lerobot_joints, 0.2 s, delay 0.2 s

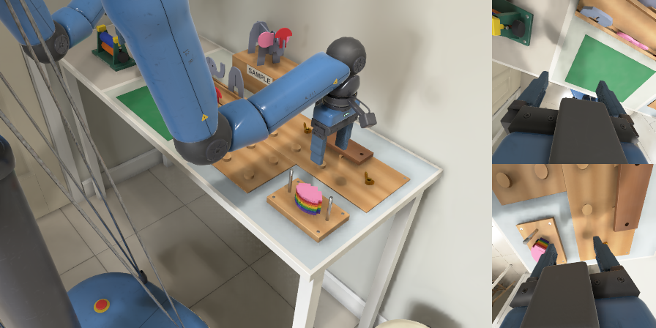R joints 20 7 99 0 -107 -97, 454 -350 98, -1 0 -100, 97 -23 0, 72. L joints 12 15 97 0 -112 -12, 506 308 140, 0 0 -100, 0 -100 0, 94. Torso joints 741. Base. Camera -284 -645 709, 62 44 -65, 59 -81 1
{"right_j1.pos": 19.7, "right_j2.pos": 7.4, "right_j3.pos": 99.4, "right_j4.pos": -0.2, "right_j5.pos": -107.0, "right_j6.pos": -96.7, "right_grip.pos": 77, "left_j1.pos": 12.2, "left_j2.pos": 14.6, "left_j3.pos": 97.3, "left_j4.pos": 0.0, "left_j5.pos": -111.9, "left_j6.pos": -12.2, "left_grip.pos": 100, "t1.pos": 740.5, "forward.pos": 0.0, "left.pos": 0.0, "turn_left.pos": 0.0}

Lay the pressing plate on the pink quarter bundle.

{"right_j1.pos": 14.2, "right_j2.pos": 22.3, "right_j3.pos": 72.2, "right_j4.pos": 0.0, "right_j5.pos": -94.6, "right_j6.pos": -91.2, "right_grip.pos": 77, "left_j1.pos": 12.2, "left_j2.pos": 14.7, "left_j3.pos": 97.2, "left_j4.pos": 0.0, "left_j5.pos": -111.9, "left_j6.pos": -12.2, "left_grip.pos": 100, "t1.pos": 740.6, "forward.pos": 0.1, "left.pos": 0.2, "turn_left.pos": 0.0}
